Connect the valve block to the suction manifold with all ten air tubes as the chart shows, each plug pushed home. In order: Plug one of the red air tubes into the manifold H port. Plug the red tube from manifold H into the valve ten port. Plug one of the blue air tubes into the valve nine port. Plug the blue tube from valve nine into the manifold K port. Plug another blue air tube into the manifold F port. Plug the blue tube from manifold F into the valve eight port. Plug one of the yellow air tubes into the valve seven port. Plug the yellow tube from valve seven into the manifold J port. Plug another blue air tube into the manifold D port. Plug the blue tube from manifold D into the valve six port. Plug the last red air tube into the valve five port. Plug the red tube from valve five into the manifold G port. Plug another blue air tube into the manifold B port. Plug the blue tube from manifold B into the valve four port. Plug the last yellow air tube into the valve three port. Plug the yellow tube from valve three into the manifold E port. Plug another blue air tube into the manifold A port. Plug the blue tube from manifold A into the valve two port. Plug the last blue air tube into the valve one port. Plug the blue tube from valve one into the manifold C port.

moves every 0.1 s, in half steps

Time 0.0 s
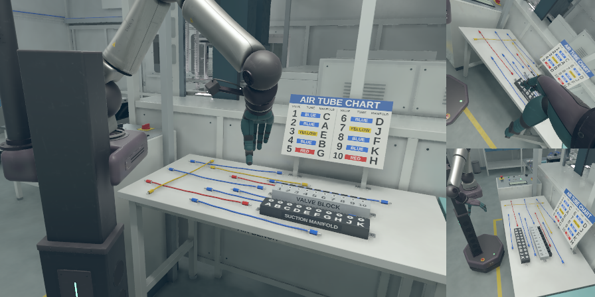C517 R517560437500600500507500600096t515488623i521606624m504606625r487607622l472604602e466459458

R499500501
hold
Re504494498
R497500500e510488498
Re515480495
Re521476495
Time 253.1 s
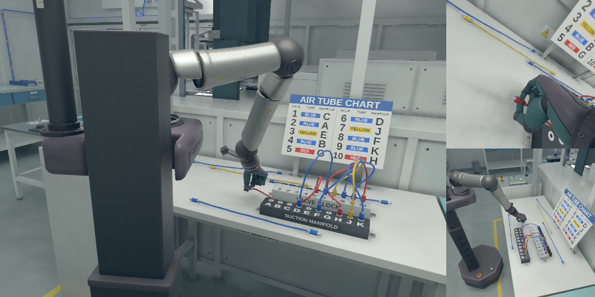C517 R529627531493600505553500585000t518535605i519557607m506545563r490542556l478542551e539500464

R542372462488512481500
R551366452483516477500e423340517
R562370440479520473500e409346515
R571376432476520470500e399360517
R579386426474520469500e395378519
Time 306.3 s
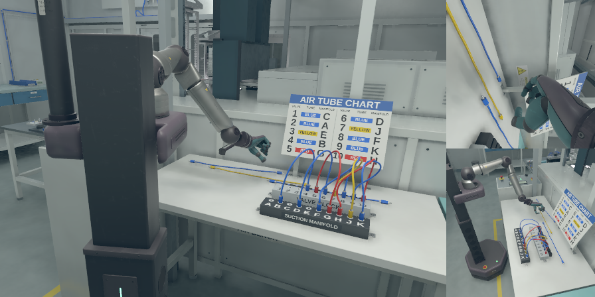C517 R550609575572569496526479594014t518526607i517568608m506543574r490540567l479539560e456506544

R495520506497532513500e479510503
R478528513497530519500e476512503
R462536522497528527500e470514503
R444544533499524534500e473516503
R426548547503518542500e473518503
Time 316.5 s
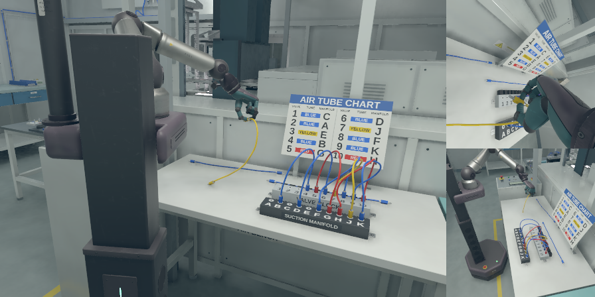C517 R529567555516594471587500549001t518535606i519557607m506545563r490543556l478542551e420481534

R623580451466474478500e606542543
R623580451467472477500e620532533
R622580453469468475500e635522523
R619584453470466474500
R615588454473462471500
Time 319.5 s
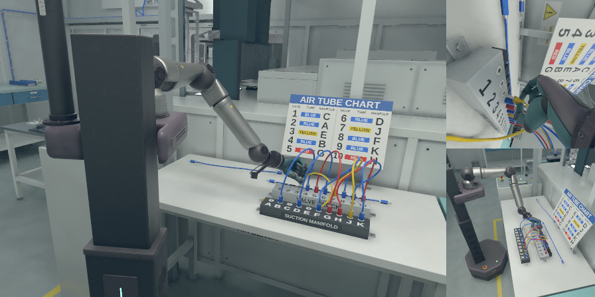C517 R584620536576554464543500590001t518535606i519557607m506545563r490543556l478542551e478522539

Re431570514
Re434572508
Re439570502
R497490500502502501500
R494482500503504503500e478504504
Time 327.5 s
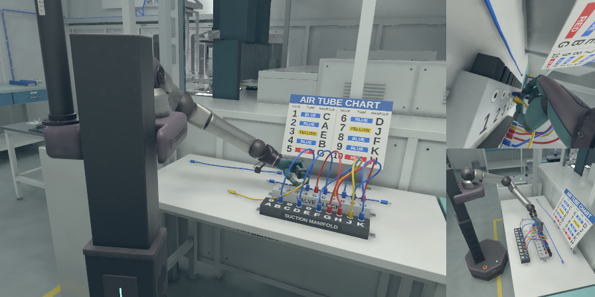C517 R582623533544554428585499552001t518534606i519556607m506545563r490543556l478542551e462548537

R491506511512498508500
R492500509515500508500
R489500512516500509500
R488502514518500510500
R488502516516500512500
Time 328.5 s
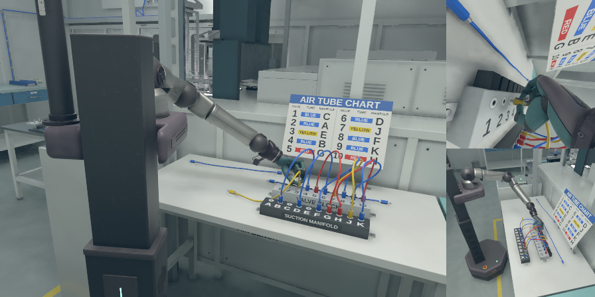C517 R579624537539569438585499553002t516533608i519556607m506545563r490543556l478542551e464538540

R496504499494500498500
hold
R496502499
hold
R496502499
R498506499502500501500
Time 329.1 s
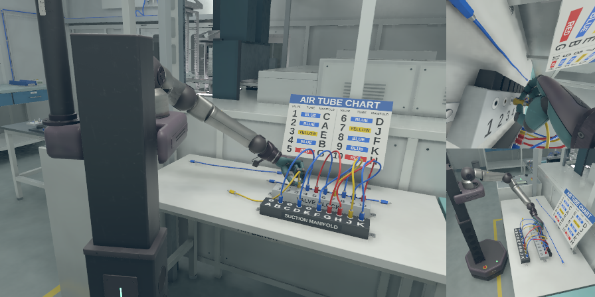C517 R579624537540566437585500553002t516533608i519556607m506545563r490543556l478542551e463540540

R501512498503500503500
R503514497506500502500
R501516496509500502500
R500516497503500503500
R499518502496500502500
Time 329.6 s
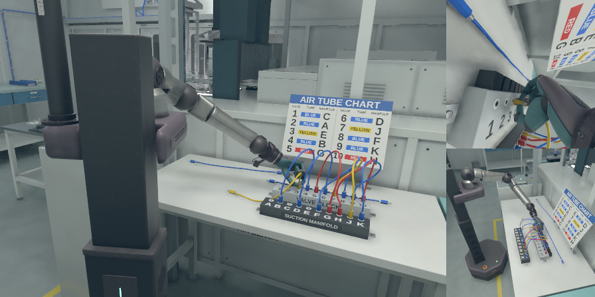C517 R580625537539569438585499553002t516533607i519556607m506545563r490543556l478542551e465539540

R497518503490500496500t505524484i505479483
R496516502489500491500
R494514500498498485500
R494516498505498486500
R495516496514498491500
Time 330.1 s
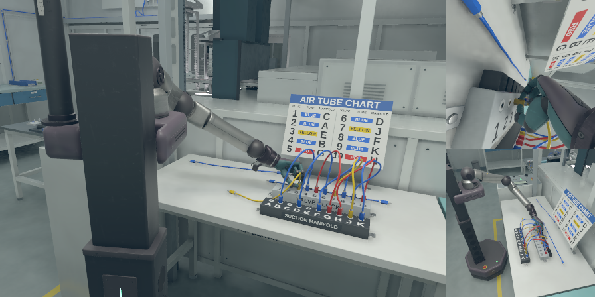C517 R579626537544563437585494553002t515534607i519557607m506545563r490543556l478542551e461546538

R498518496516500500500t505524483i505479485
R500518497508500507500
R501520498498500509500
R501518498t507525483i506477483
hold
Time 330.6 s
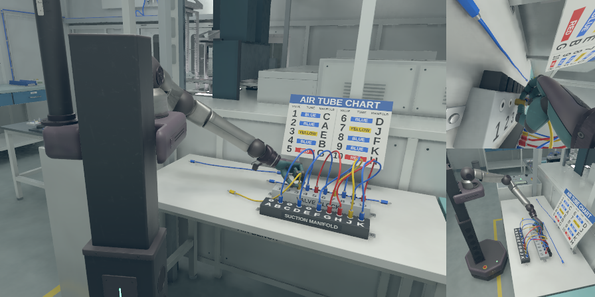C517 R579627537542566438585495553002t514534606i518557608m506545563r490543556l478542551e462545538

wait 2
R501504498
hold
R498502499
R498498499
hold
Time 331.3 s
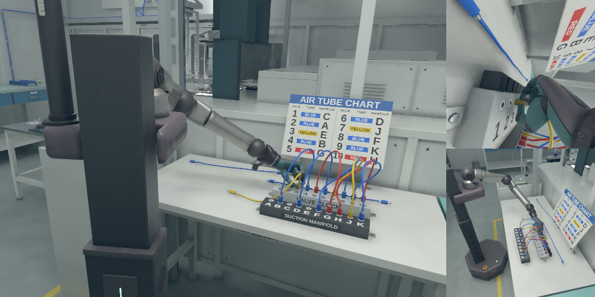C517 R579627537542567438585496553002t514534607i518557608m506545563r490543556l478542551e462544539

hold
R500498497
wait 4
R500498497
hold
hold
R500500497t503514493i503487493
Rt499500500i500499500
R500502497t500498500i500502500
Rt500495500i500504500
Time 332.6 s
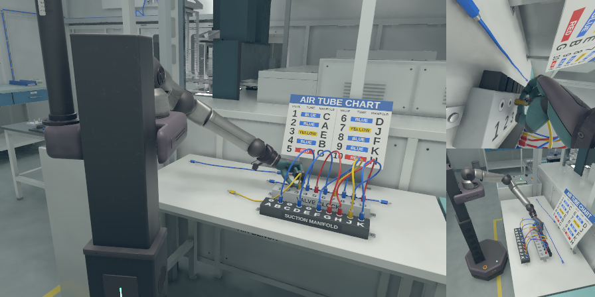C517 R579627537542567438585496553003t514533607i518558608m506545563r490543556l478542551e462544539

Rt501490499i499511499m500499503r500499502l500499501
R500498500t502492500i499511499m500499507r500498504l501497503
R496494505t502497500i499506500m500498507r500499504l500498505
R493490508t502501500m500499507r500499508l500499503
R487480515502500501500i500499500r500499506l500500502
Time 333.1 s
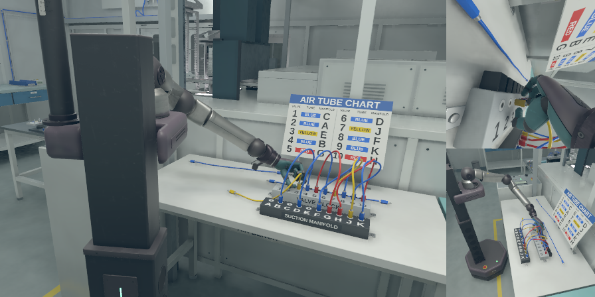C517 R579627537542567438585496553015t516525607i517569608m506543571r490541561l478539555e461544539

R477470520503500503500i500499500m500501503r500499505l501500502
R461460527507500504500
R442452529512498508500m500500501l500500502
R420448528521496513500l500500502
R398450525527490518500
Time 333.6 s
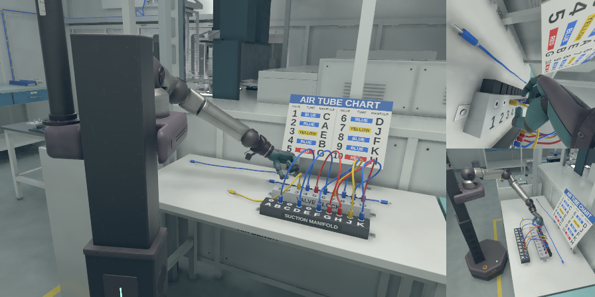C517 R572620543540571442584496553014t517526606i517568608m506544574r490540566l479539558e454532543

R378462521534484525500l500500502
R366474513539480532500
R360490507544476538500
R358500501547474544500
R361514495547472549500e607362461
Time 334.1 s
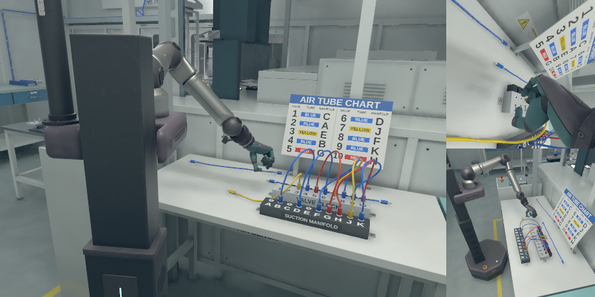C517 R545614547529590469577497563014t517526606i517568608m506543574r490540566l478539560e451499544

R365526490546470551500e632402453
R381542483541472550500e637454456
R405552478534476543500e628498463
R438550477523484531500e600522474
R465540480514490520500e567528484
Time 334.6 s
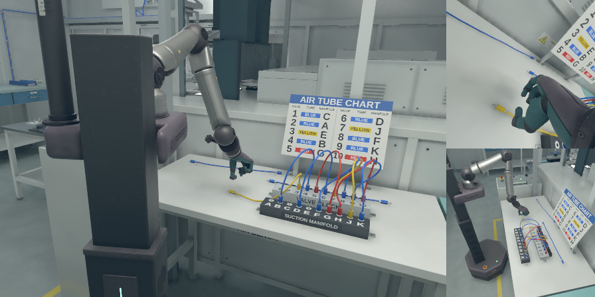C517 R517623546499600501563500578014t517526606i517568608m506543574r490540566l478539560e475489536

R486524485
R495510490503498505500
hold
R500500497
hold
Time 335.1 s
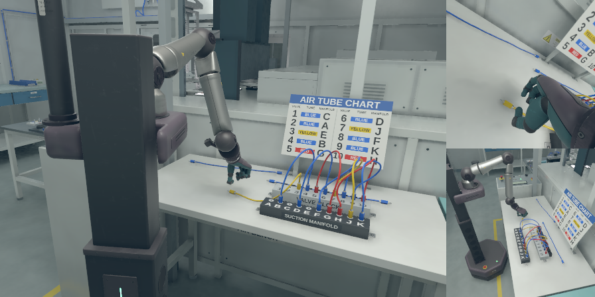C517 R515626544494600504561500579014t517526606i517568608m506543574r490540566l478539560e480492535

hold
hold
R501500498
hold
R501500498
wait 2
R497514500
R495528503502502501500
R490548505502504501500
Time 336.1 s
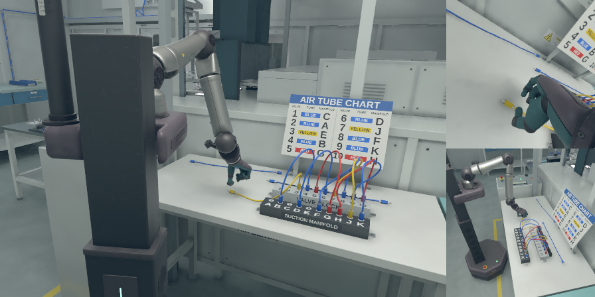C517 R515627544494600504561500579014t517526606i517568608m506543574r490540566l478539560e481494535

R490558505
R492558503502502501500
R494546500
R498530499
R500516497
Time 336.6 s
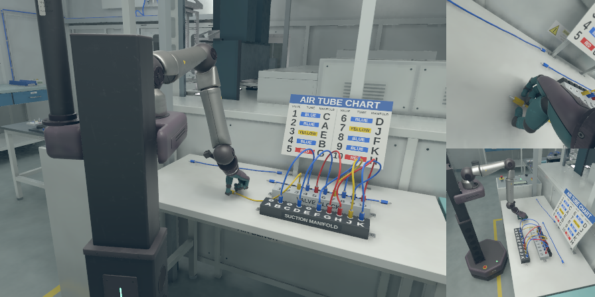C517 R513639545493600505563500578014t517526606i517568608m506543574r490540566l478539560e481505537

R500508497
hold
R500500500
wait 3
Rt501505500i501495500
hold
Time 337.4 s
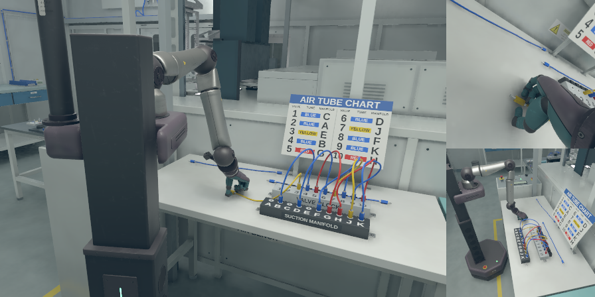C517 R513640545493600505563500578013t517527606i517567608m506543574r490540566l478539560e482506537

R500500497i500495500
Rt500502500i500495500
Ri500495500
Rt500502500i501495500
Rt500503500i500499500
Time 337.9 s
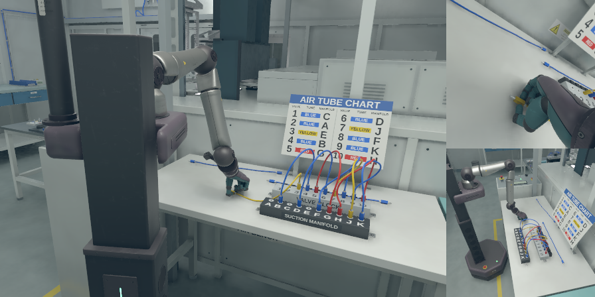C517 R513640545493600505563500578004t518532607i518559608m506543574r490540566l478539560e482506537

Rt501507496i502493496m500500499r500500498l501500499
Rt502516491i503485490m500500497r500500497l501500497
Rt503522485i505478484
Rt503521487i504480486m500500497r500500497l501500497
Rt503522487i504479487m500500497r500500497l501500497
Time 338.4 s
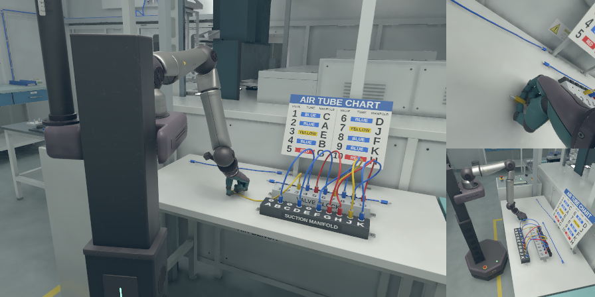C517 R513640545493600505563500578000t518535605i519557606m506543571r490540563l479539557e482506537

R498498499m500500497r500500497
R497498500i505479486m500500497r500500497l500500498
Ri505479485m500500497r500500497l500500498
hold
R501498498t502521486m500500497r500501498l500501498
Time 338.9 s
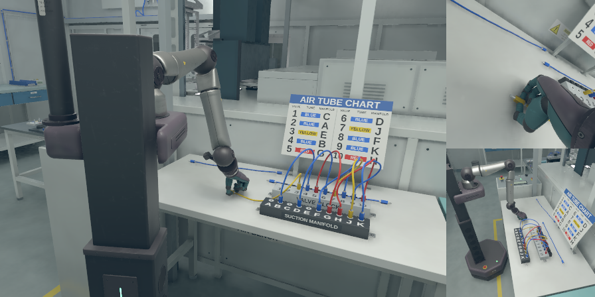C517 R513640545493600505563500578000t519535606i519557607m506543566r491540559l479539553e481506537

R501496498
R501490498
R500478497m500501499r499501499l500501499
R500468497
R500462497
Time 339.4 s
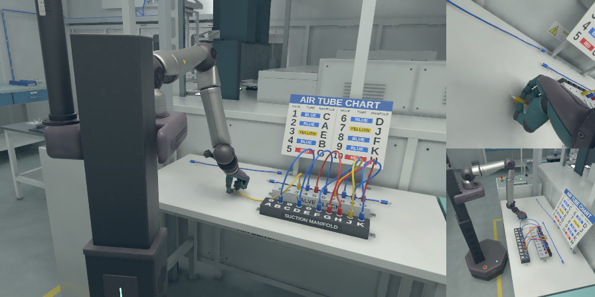C517 R513637545493600505563500578000t518535606i519557607m506544563r490541557l479541551e481503537

R498464499m500501499r500501499l500501499
R498476499
hold
hold
hold
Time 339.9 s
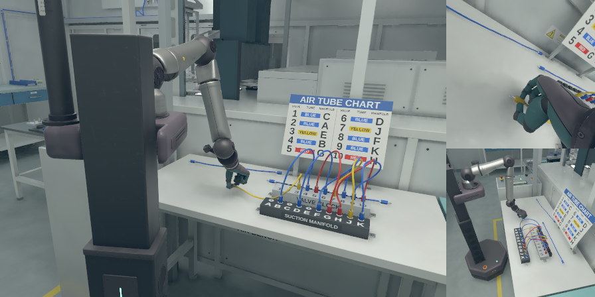C517 R513633545493600505563500578001t518535606i519557607m506545562r490542556l478542551e481498536

R502482494
R505462491498502496500
R514428481495504493500e478434491
R522400472491504489500e465408485
R534380458486506485500
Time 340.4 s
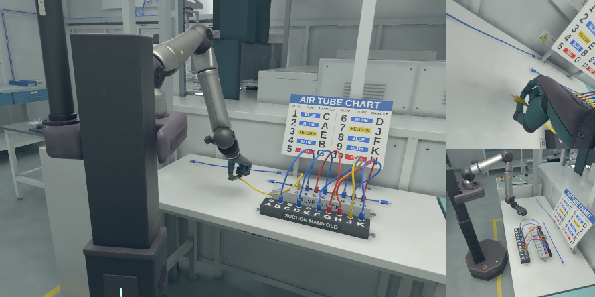C517 R516620542497600502564500576001t518535606i519557607m506545562r490542556l478542551e478489535

R545374449485508481500
R554378438482508478500
R562384429479508476500
R570392423476508473500
R576400417473510473500
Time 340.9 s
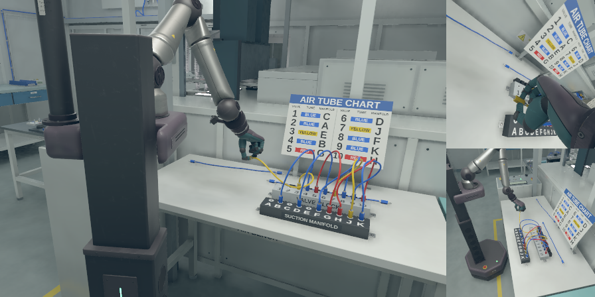C517 R530595528514598487569500573001t518535606i519557607m506545562r490542556l478542551e469467527

R581410414473510473500
R586420411473508473500
R593432406473506473500e488500505
R599444403473506473500e501520514
R601460400473504473500
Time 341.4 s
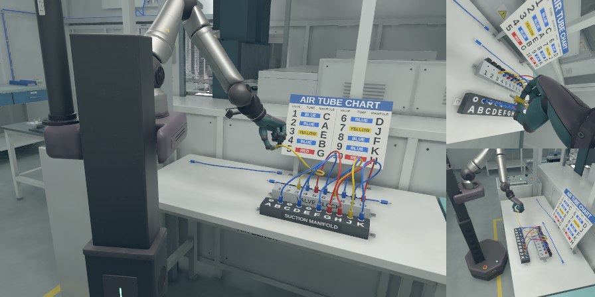C517 R550579507531589467573500569001t518535606i519557607m506545562r490542556l478542551e465462525

R600474396473502473500
R594494391474500475500
R585516388474496475500
R574544389474492475500
R561570397474488472500
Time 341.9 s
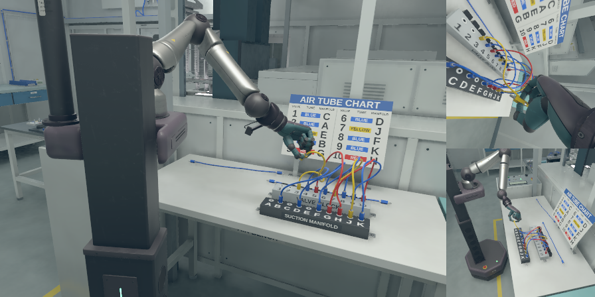C517 R569581484547574452571500570001t518535606i519557607m506545562r490542556l478542551e476481533

R550596413476484473500
R540614431479480476500
R530628454483478480500
R521634476487476481500e506696484
R514624505492474485500
